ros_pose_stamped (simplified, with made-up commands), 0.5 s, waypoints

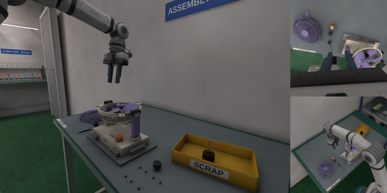R 575 -119 221, -23 -2 -97, 6 -100 1, 34. Base. Camera 98 -593 275, 83 53 -19, 54 -84 1
pose: {position: {x: 0.5746, y: -0.1193, z: 0.2207}, orientation: {x: 0.993, y: 0.031, z: -0.114, w: 0.007}}
gripper: {position: 0.0339}
base: {forward: 0.0000, left: 0.0000, turn_left: 0.000}

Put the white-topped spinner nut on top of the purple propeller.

pose: {position: {x: 0.5983, y: -0.0907, z: 0.0506}, orientation: {x: 0.992, y: -0.128, z: -0.005, w: 0.002}}
